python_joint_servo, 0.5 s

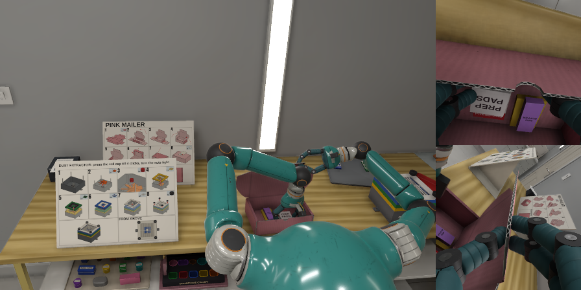R joints 73 68 -17 97 132 -63 -16, 545 -120 246, 8 96 -26, 58 17 80, 0, tips 0 -7 144, 12 8 146, -12 5 146. L joints 137 33 -96 104 94 -74 20, 451 -57 52, 20 4 -98, -18 98 0, 66, tips 0 42 145, 12 -41 146, -12 -41 147. Torso joints 346. Base. Camera -565 352 944, 87 -11 -48, -11 -99 3
right.servo_j([1.279, 1.184, -0.305, 1.700, 2.308, -1.103, -0.274])
right.gripper.move(0.000)
right.move_thumb(0.000, -0.007, 0.144)
right.move_index(0.012, 0.008, 0.146)
right.move_middle(-0.012, 0.005, 0.146)
left.servo_j([2.398, 0.570, -1.668, 1.809, 1.644, -1.294, 0.341])
left.gripper.move(0.066)
left.move_thumb(0.000, 0.042, 0.145)
left.move_index(0.012, -0.041, 0.146)
left.move_middle(-0.012, -0.041, 0.147)
torso.move(0.346)
base.move(0.000, 0.000, 0.000)

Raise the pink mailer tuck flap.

right.servo_j([1.004, 1.064, -0.102, 1.855, 2.167, -0.945, -0.872])
right.move_thumb(0.000, 0.015, 0.131)
right.move_index(0.012, -0.014, 0.135)
right.move_middle(-0.012, -0.012, 0.137)
left.servo_j([2.400, 0.569, -1.667, 1.807, 1.645, -1.295, 0.340])
left.move_middle(-0.012, -0.041, 0.146)
